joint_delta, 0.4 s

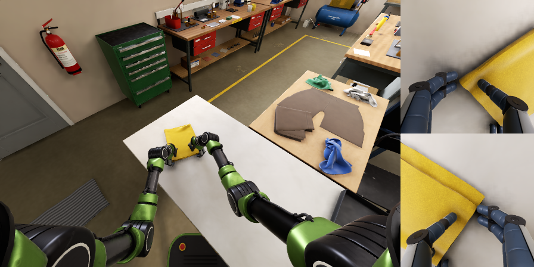R joints -19 26 58 36 -49 127, 638 30 19, 6 10 -99, -55 -83 -12, 36, tips 0 -27 145, 12 26 146, -12 26 146. L joints -2 5 87 19 -48 154, 585 173 19, 11 -5 -99, 93 -35 12, 36, tips 0 27 145, 12 -26 146, -12 -26 146. Torso joints 690. Base. Head 0 52. Camera 108 0 890, 62 0 -79, 0 -100 0

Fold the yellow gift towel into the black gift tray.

R500506483505507493498t500503500i500499500m500498500 L500504488501506498498t500497501i500501500m500502501 T499 B500500500 E500500
